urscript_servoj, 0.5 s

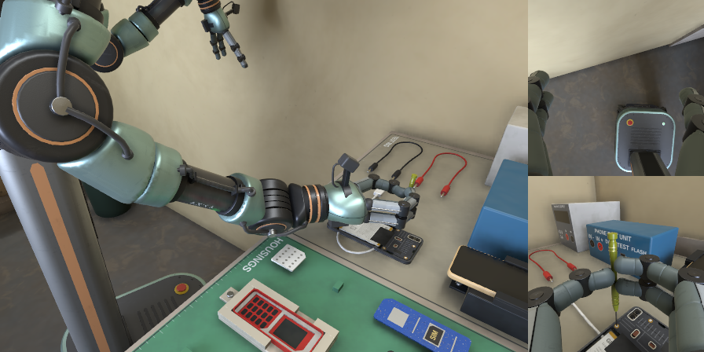R joints -35 22 90 61 41 58, 385 -464 80, 91 -41 0, -41 -91 2, 0, tips 0 -10 130, 12 6 131, -12 7 131. L joints -4 2 129 1 -103 91, 439 242 161, 37 0 -93, 0 -100 0, 126, tips 0 75 145, 12 -74 147, -12 -74 147. Torso joints 794. Base. Camera -73 -733 398, 47 72 -51, 84 -54 0
servoj([-0.6052, 0.3867, 1.5778, 1.0618, 0.7139, 1.0105]) # right
rq_move(255) # right
set_thumb([0.000, -0.010, 0.130]) # right
set_index([0.012, 0.006, 0.131]) # right
set_middle([-0.012, 0.007, 0.131]) # right
servoj([-0.0728, 0.0281, 2.2563, 0.0234, -1.8020, 1.5878]) # left
rq_move(0) # left
set_thumb([0.000, 0.075, 0.145]) # left
set_index([0.012, -0.074, 0.147]) # left
set_middle([-0.012, -0.074, 0.147]) # left
set_torso([0.794])
set_base([0.000, 0.000, 0.0000])

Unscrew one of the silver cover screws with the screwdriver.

servoj([-0.6241, 0.6080, 1.4078, 0.4732, 0.7589, 1.7022]) # right
set_thumb([0.000, 0.006, 0.121]) # right
set_index([0.012, -0.012, 0.116]) # right
set_middle([-0.012, -0.013, 0.113]) # right
servoj([-0.0713, 0.0249, 2.2556, 0.0198, -1.8032, 1.5854]) # left
set_base([0.000, 0.000, 0.0003])
